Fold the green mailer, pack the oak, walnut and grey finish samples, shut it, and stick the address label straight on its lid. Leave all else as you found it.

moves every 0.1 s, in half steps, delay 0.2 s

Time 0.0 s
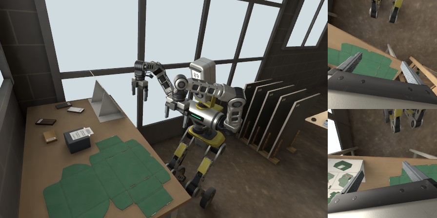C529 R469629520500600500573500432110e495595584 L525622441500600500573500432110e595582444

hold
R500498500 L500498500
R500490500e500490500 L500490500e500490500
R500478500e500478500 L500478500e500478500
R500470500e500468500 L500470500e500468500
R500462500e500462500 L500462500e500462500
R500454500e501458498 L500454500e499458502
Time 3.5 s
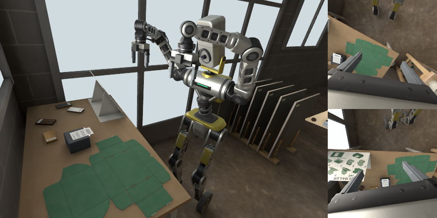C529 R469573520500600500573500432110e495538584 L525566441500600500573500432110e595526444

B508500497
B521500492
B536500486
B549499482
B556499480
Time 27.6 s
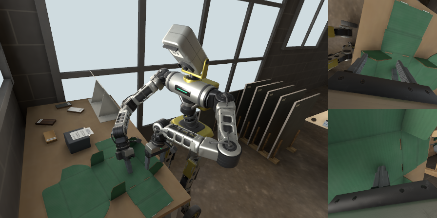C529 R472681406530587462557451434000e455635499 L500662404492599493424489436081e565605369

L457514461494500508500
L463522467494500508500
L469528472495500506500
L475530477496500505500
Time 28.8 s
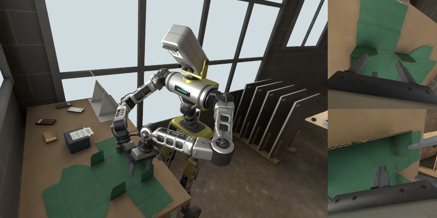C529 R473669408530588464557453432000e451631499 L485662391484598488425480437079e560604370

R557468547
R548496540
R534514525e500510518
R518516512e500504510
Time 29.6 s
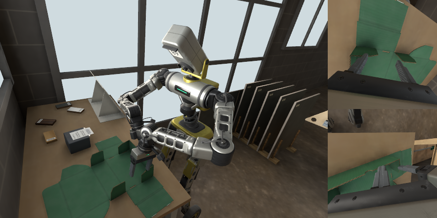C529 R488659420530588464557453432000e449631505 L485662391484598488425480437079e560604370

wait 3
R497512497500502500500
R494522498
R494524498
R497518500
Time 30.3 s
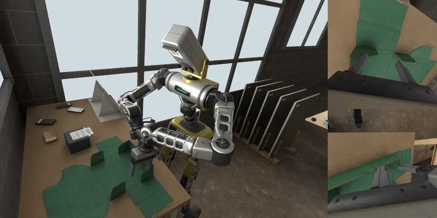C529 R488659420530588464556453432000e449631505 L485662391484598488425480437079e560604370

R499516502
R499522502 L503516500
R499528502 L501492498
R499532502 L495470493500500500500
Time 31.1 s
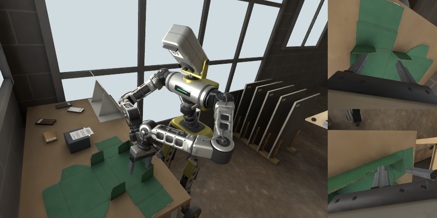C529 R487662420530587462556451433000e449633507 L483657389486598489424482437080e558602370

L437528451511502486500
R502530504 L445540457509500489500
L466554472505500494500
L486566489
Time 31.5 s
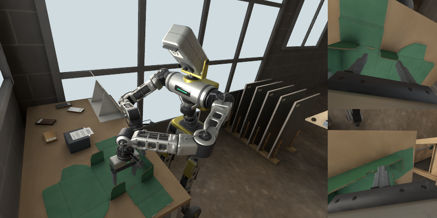C529 R487662420530587462556451433000e449633507 L468660378497600498423496437080e542603377

L501550498
L511522506e513504490
L517494511
L521478515501500498500
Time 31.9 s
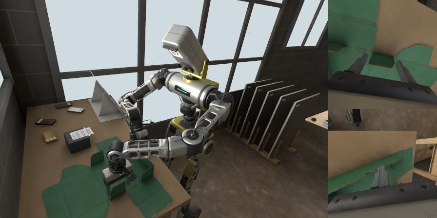C529 R487662420530587462556451433000e449633507 L464671375500600500422500437080e535607383

L526474522
L529476524
L534480528
L539486532
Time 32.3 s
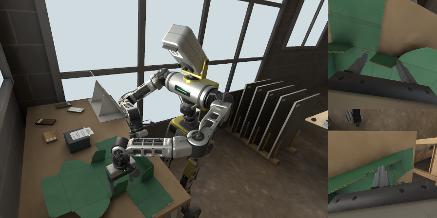C529 R487662420530587462556451433000e449633507 L468667377499600499423499437081e540605379

L540492533505500494500
L541498532
L531506523
hold
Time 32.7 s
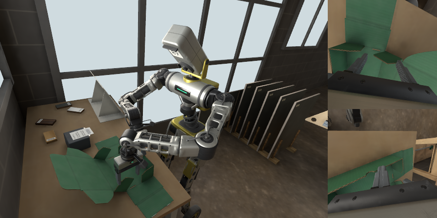C529 R487662420530587462556451433000e449633507 L474662383498600499423498437081e547604375

hold
hold
L511514506502500494482
L517516511
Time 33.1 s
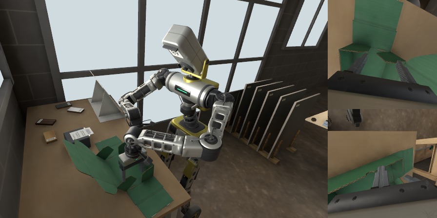C529 R487662420530587462556451433000e449633507 L478661386499600500423499437081e549604374

L524520518505500494500
L529524521
L529528521
L524530518e511506496
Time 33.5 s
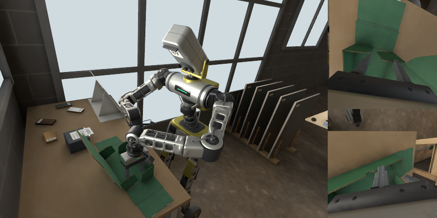C529 R487662420530587462556451433000e449633507 L480661388499600500423499436063e551604373

L518530512
L512528507
L506528502501502498500
R496526502 L504530501500502500500
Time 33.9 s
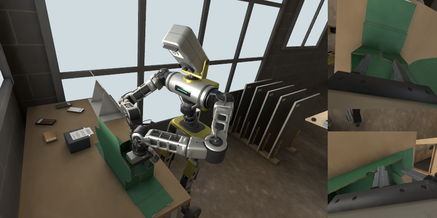C529 R488662420530587462556451433000e449633507 L485664392500600500423500436062e554605372

R495496503 L504532501
R490466510507502504500
R458462532515502510500 L506532499501500496500
R426476555523500516500
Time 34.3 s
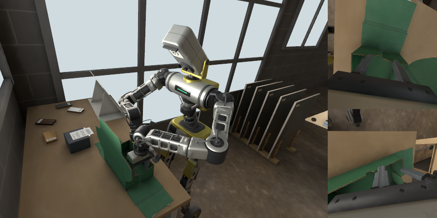C529 R487661420530588463556452433000e449632507 L485664392497600499423498437061e555605372

R410492568526500519500
R406500570526500519500
R406504570527500520500
R404504571527500520500
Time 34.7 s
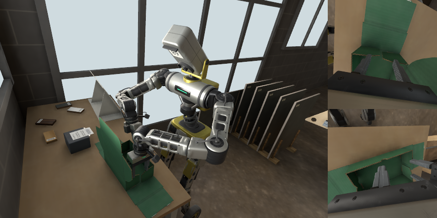C529 R474656431520595475560468426000e443625510 L485664392498600499423498437061e555605372

R406506570523500519500
R406510570518500515500e486470551
R409518570514500509500
R413522568509500505500
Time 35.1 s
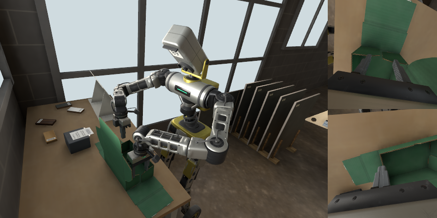C529 R453656447505600493563491423000e439619519 L485664392498600499423497437061e555605372

R414526566
R415530565
R422544560
R435558550
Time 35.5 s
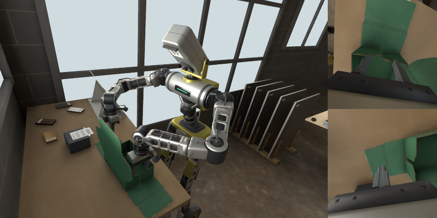C529 R434660462500600500563500422000e438615533 L485664392498600499423497437061e555605372

R461568528
R485566508
R497542497
hold
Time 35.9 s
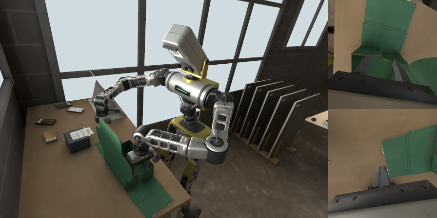C529 R421672472501600500563499422000e440616541 L485664392498600499423497437061e555605372

hold
hold
hold
R500516497
R498530496500498500500
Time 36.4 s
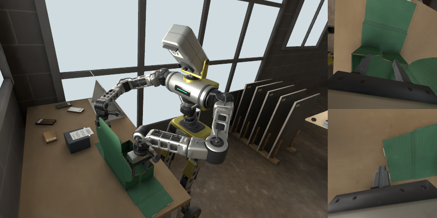C529 R421677472500600500563500422000e441617541 L485664392498600499423497437061e555605372

R497530497
R498522496
R504512493
R507506488
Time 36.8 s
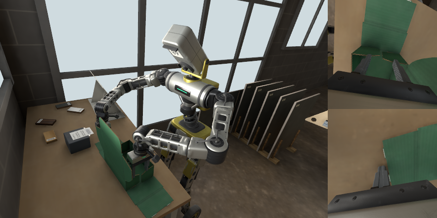C529 R420681472500600500564500423000e441619541 L485664392498600499423497437061e555605372

R507502488
R506502489
R504496493
R504488493
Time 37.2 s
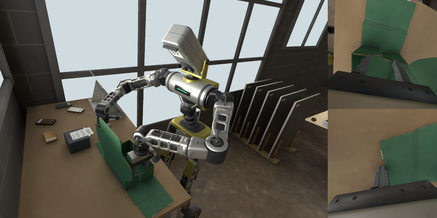C529 R422682471500600500564500423000e441620540 L485664392498600499423497437061e555605372

R504478493
R505472491e493484499
R506468487
R507468485
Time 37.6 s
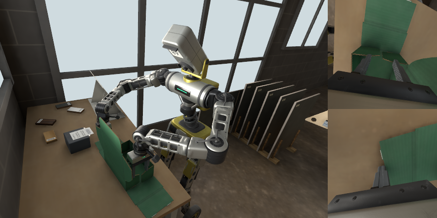C529 R422680471500600500563501423000e441619540 L485664392498600499423497437061e555605372

R511466481
R514466477
R517470473
R520474470
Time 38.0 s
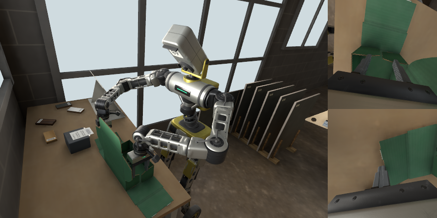C529 R423672469500600501563501423000e440616539 L485664392498600499423497437061e555605372

R522478467
R522484467
R524494465494500495500
R525506464488500490500
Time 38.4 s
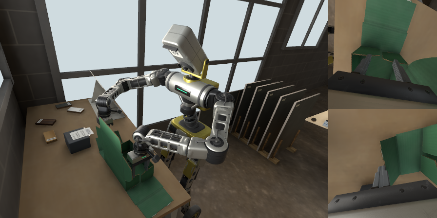C529 R427666465500600500563500423000e439615535 L485664392498600499423497437061e555605372

R524516465480500483500
R524526468475500480500
R515536479477500481500
R507540488482500485500
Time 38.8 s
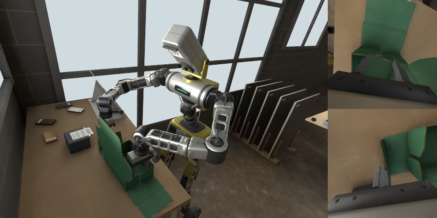C529 R432666458506599492563490423000e439617533 L485664392498600499423497437061e555605372

R503516490486500489500
R506484487491500492500
R514464477492500494500
R517460473494500495500
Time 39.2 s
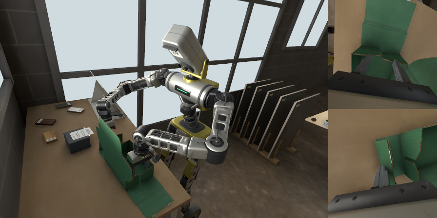C529 R435672455518596478561472426000e441621537 L485664392498600499423497437061e555605372

R511474481495500496500
hold
hold
hold
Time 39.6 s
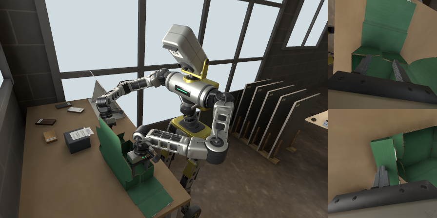C529 R438664451521594474559466427000e441620536 L485664392498600499423497437061e555605372

R502504491491500492540
R508502484483500486540
R520498470478500482540
R531494456478500482540
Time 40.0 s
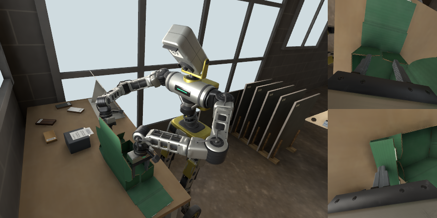C529 R438664451524593471559463428000e441621536 L485664392498600499423497437061e555605372

R538496448486500489540e503512481
R538500448494500495531
R532504449498500506500
R524506452502500517500
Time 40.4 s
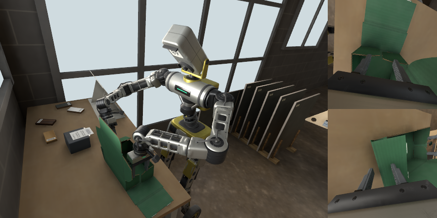C529 R444663443534585458554447435049e442624535 L485664392498600499423497437061e555605372

R513510462508502525500
R504518470513502531500
R495526481512504536500
R488532490511506537500
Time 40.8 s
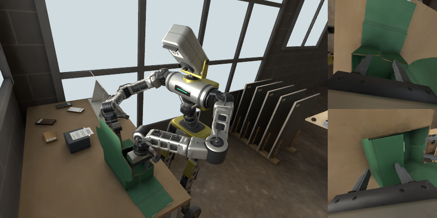C529 R450663434525588459559453434070e442625527 L485664392498600499423497437061e555605372

R484534494509506536500
R481532497509506536500
R480530502509508536500
R479526503508510535500
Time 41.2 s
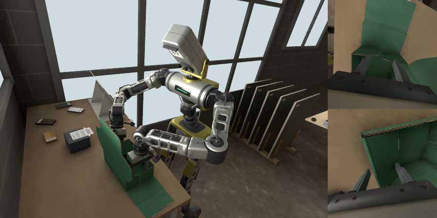C529 R449669431498594466566475429070e442625521 L485664392498600499423497437061e555605372

R479522506506510531500
R481520505505510528500
R483520504506506521500
R489516504507500514500
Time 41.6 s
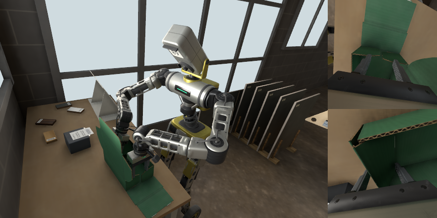C529 R445674432472592471565496424070e443627518 L485664392498600499423497437061e555605372

R493510502
hold
hold
R497504497501500498460
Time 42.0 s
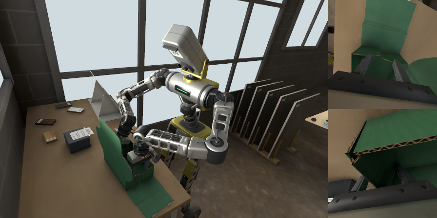C529 R443677433462589475563505423070e444628516 L485664392498600499423497437061e555605372

R497504497500500500460
R498502499502500501460
R496502502502500501462
hold
